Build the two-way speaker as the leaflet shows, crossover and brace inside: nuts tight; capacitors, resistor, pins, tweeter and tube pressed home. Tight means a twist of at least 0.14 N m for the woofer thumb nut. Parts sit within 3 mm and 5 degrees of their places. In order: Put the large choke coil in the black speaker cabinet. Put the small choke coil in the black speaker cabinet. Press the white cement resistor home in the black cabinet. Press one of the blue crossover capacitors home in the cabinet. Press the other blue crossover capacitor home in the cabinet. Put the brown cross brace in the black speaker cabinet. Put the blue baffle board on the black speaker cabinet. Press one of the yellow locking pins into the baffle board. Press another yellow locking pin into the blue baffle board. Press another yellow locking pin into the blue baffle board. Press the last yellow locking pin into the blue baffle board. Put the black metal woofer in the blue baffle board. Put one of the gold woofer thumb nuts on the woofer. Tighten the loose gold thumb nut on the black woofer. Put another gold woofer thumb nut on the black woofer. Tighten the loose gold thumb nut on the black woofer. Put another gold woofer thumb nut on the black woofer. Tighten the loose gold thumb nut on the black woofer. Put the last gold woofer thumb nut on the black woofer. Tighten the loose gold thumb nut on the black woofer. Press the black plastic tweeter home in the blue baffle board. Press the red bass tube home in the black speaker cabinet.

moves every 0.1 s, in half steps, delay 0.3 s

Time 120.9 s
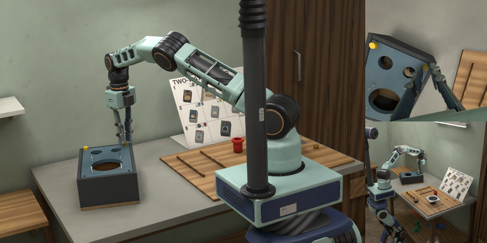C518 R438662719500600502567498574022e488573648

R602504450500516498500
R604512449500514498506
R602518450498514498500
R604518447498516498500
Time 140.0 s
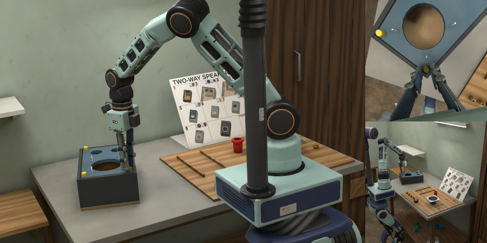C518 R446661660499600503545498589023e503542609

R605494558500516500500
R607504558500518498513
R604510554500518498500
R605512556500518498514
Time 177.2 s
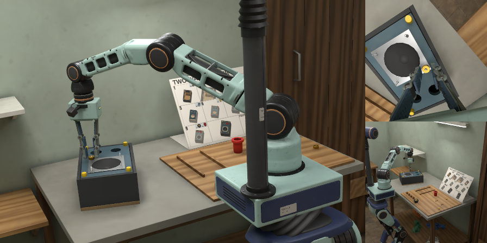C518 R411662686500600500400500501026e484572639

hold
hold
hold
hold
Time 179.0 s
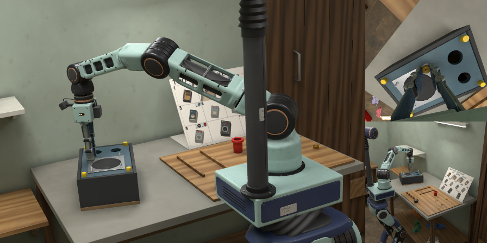C518 R412663686500600501520499598019e480575633

R500500502502622500500
R500500502502620500500
R500500502500620500500e490516485
R500500502500616500500
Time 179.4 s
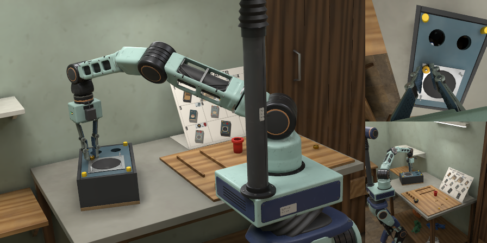C518 R412663686500600500589499545019e478577630

R500500502502620500500
R500500500502622498500
R500500500500618498500
R500500500500618500500
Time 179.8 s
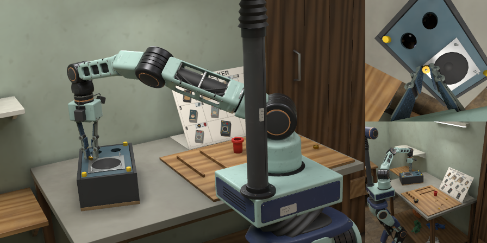C518 R412663686500600500592500460019e476580627

R500500500500620500500e492514487
R500500500500620500500
R500500500500614500500
R500500500500584500500
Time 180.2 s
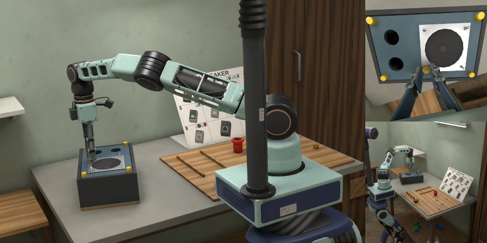C518 R412663687500600500525500403019e475582625

R500500500500554500500
R500500500500524500500
hold
hold
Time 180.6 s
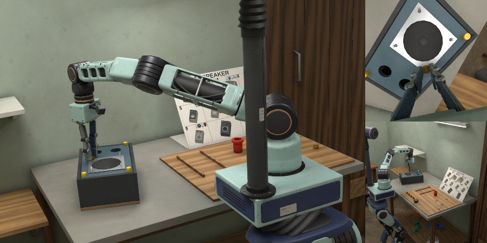C518 R412663687500600500449500414019e473584623

R500500500500500500510
R500500500500500500506
hold
hold
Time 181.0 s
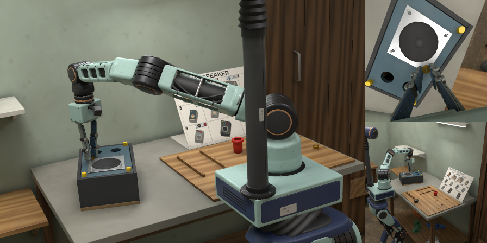C518 R412663687500600500440500420019e473584623

R500500500500492500500
R500496500500450500500
R500492500500406500500e503494506
R500492500500386500500
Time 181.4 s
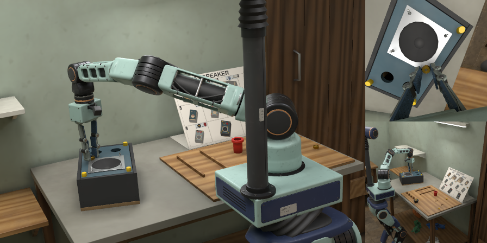C518 R412663687500600500440500420026e473584623

R500496500500380500500
R500498502500378500500
R500500500500382500500
R500500500500382500500e505492507
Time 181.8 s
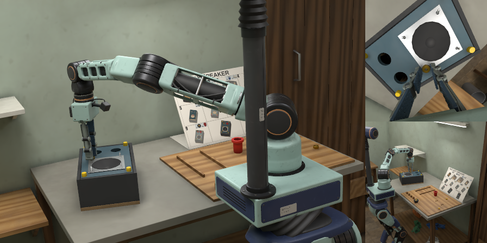C518 R412662686500600500493500400026e474583624

R500500500500380500500
R500500500500382500500
R500500500500380500500
R500500500500380500500
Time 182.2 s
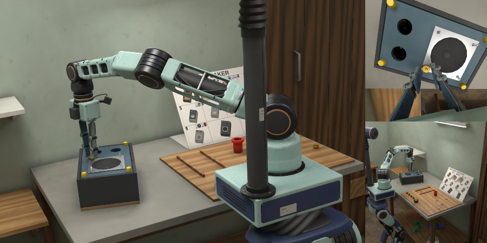C518 R412662687501600500581500441026e476580627

R500500500500380500500e505492507
R500500500500380500500
R500500500500380500500
R500500500500382500500
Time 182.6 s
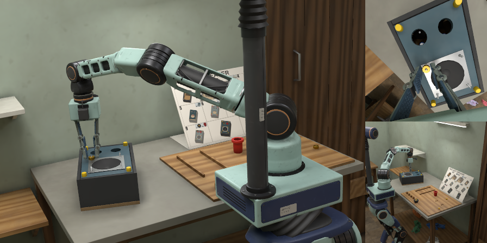C518 R412662687501600501599499515026e477578629

R500500500500380500500
R500500500500380500500
R500500500500380500500e508494511
R500500500500382500500
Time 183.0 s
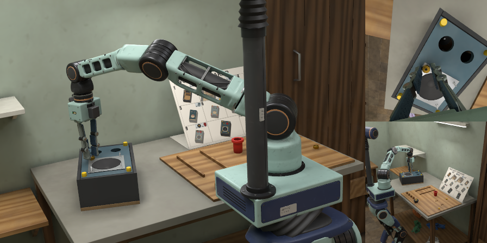C518 R412662686500600501550499587026e479575631

R500500498500382500500
R500498500500382500500
R500500500500380500500
R500502500500382500500
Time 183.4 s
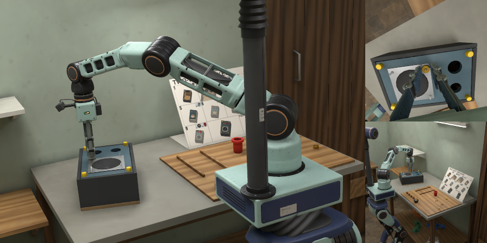C518 R411662686499600501463499593026e481573634

R500502500500386500500e506498511
R500504500500416500500
R502508500500448500484
R502508500500476500500
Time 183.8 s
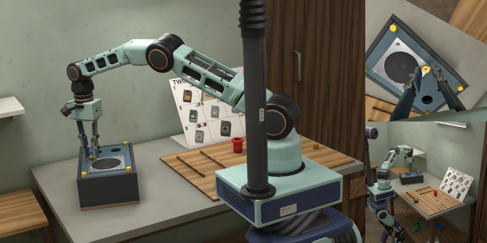C518 R411662686499600500405499530026e484572639

hold
hold
hold
hold
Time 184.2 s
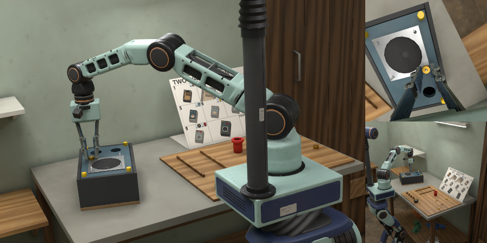C518 R412663686499600500401499486020e484572640

R500500500500550500500
R498500500500600500500
R498500500500618500500
R498500500500618500500
